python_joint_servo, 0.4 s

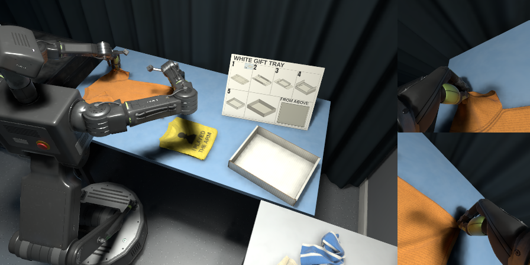R joints 81 58 -96 89 60 -47 44, 579 -330 835, -1 0 -100, 100 1 -1, 0, tips 15 44 124, 22 50 125, 5 53 127, -12 47 121, -27 49 109. L joints 88 3 -109 57 -122 62 -98, 657 12 841, 4 2 -100, -97 -22 -4, 0, tips 15 -40 125, 22 -51 126, 4 -49 125, -12 -47 122, -28 -49 110. Torso joints 376. Base. Camera -549 -674 1892, 62 11 -78, 20 -98 1
right.servo_j([1.410, 1.015, -1.668, 1.560, 1.046, -0.822, 0.761])
right.gripper.move(0.000)
right.move_thumb(0.015, 0.044, 0.124)
right.move_index(0.022, 0.050, 0.125)
right.move_middle(0.005, 0.053, 0.127)
right.move_ring(-0.012, 0.047, 0.121)
right.move_little(-0.027, 0.049, 0.109)
left.servo_j([1.537, 0.050, -1.903, 0.997, -2.136, 1.079, -1.703])
left.gripper.move(0.000)
left.move_thumb(0.015, -0.040, 0.125)
left.move_index(0.022, -0.051, 0.126)
left.move_middle(0.004, -0.049, 0.125)
left.move_ring(-0.012, -0.047, 0.122)
left.move_little(-0.028, -0.049, 0.110)
torso.move(0.376)
base.move(0.000, 0.000, 0.000)

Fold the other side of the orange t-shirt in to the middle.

right.servo_j([1.417, 1.026, -1.663, 1.575, 1.049, -0.830, 0.760])
right.move_thumb(0.019, 0.080, 0.105)
right.move_index(0.019, 0.029, 0.115)
right.move_middle(0.005, 0.038, 0.120)
left.servo_j([1.559, 0.062, -1.898, 1.034, -2.128, 1.103, -1.692])
left.move_thumb(0.020, -0.079, 0.104)
left.move_index(0.018, -0.028, 0.115)
left.move_middle(0.005, -0.039, 0.119)
